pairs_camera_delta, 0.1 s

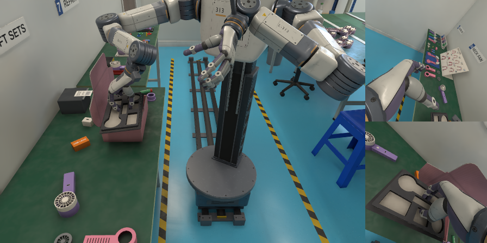R -217 -57 927, 8 75 65, -100 9 2, 29, tips 14 26 124, 24 70 125, 6 70 125, -10 42 56, -22 42 51. L 32 -147 646, -87 48 14, -31 -74 60, 96, tips 15 12 123, 21 -106 124, 4 -106 125, -13 -107 122, -28 -104 102. Camera 671, 0 -80 -60

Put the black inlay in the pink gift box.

R: position x=-4 y=-17 z=+56 rotation rx=-1.5 ry=-0.4 rz=+2.2 grip=-15 thumb thumb_x=+2 thumb_y=+15 thumb_z=-4 index index_x=-1 index_y=-7 index_z=-2 middle middle_x=+0 middle_y=-5 middle_z=-2 ring ring_x=+0 ring_y=+0 ring_z=+0 little little_x=+1 little_y=-1 little_z=+0 | L: position x=+0 y=+0 z=+0 rotation rx=+0.0 ry=+0.0 rz=-0.1
